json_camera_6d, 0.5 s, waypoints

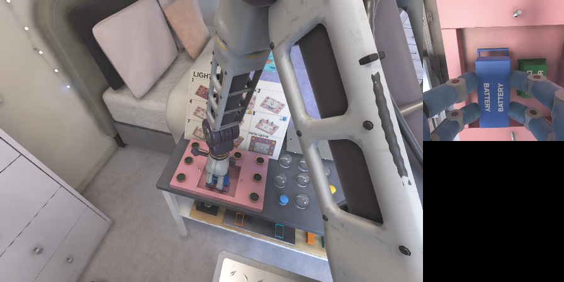R 23 131 686, 0 64 77, 29 -73 61, 27, tips 19 -21 145, 18 22 146, -18 22 146, -18 -21 145. Base. Camera 672, 0 -64 -76
{"arm": {"position": [0.023, 0.131, 0.686], "rotation": [-0.957, -0.224, 0.186, 0.291, -0.734, 0.614], "gripper": 0.027, "thumb": [0.019, -0.021, 0.145], "index": [0.018, 0.022, 0.146], "middle": [-0.018, 0.022, 0.146], "ring": [-0.018, -0.021, 0.145]}, "base": [0.000, 0.000, 0.000]}

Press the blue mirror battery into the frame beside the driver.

{"arm": {"position": [0.024, 0.150, 0.709], "rotation": [-0.959, -0.218, 0.181, 0.283, -0.735, 0.616], "gripper": 0.012, "thumb": [0.019, 0.014, 0.125], "index": [0.018, -0.027, 0.113], "middle": [-0.018, -0.026, 0.113], "ring": [-0.018, 0.026, 0.115]}, "base": [0.000, 0.000, 0.000]}
